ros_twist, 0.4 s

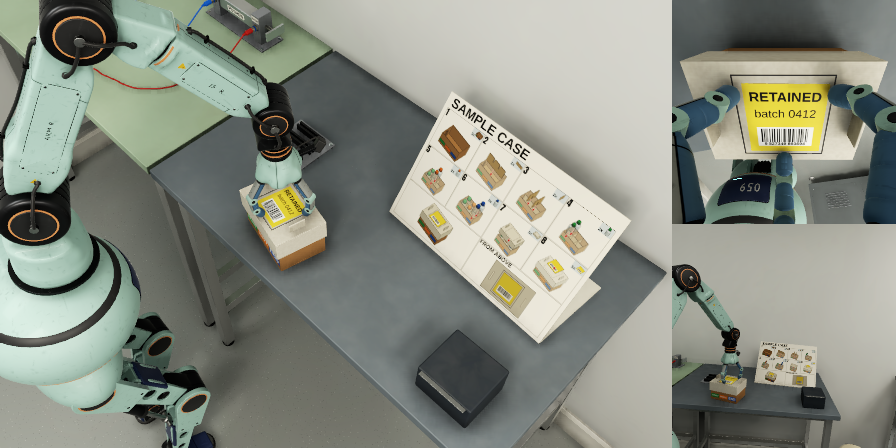R 385 -150 116, 2 0 -100, -59 -80 -1, 86, tips 0 -51 147, 45 25 147, -44 26 147. Base. Camera -41 -926 1217, 35 48 -80, 80 -60 -1

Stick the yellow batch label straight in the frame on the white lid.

twist: {linear: {x: 0.007, y: -0.001, z: -0.009}, angular: {x: 0.02, y: 0.18, z: 0.00}}
gripper: {position: 0.086}
thumb: {thumb_x: 0.000, thumb_y: 0.000, thumb_z: 0.000}
index: {index_x: 0.000, index_y: 0.000, index_z: 0.000}
middle: {middle_x: 0.000, middle_y: 0.000, middle_z: 0.000}
cmd_vel: {linear: {x: 0.000, y: 0.000}, angular: {z: 0.000}}
